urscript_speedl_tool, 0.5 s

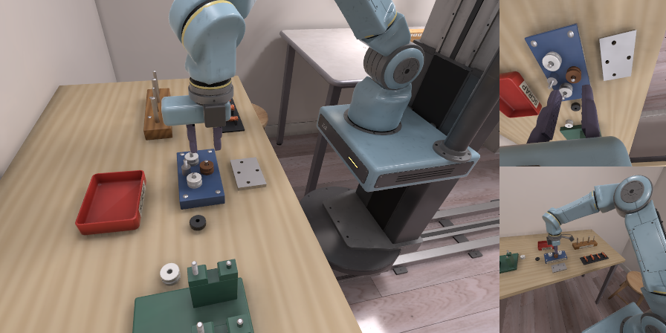R -52 299 417, 0 100 0, 97 0 22, 30. Base. Camera 384, 2 64 77, 100 -4 0

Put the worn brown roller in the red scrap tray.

speedl(in_tool([0.001, -0.001, 0.067, 0.00, 0.00, 0.00]), a=5)
rq_move(148)
set_base([0.000, 0.000, 0.000])
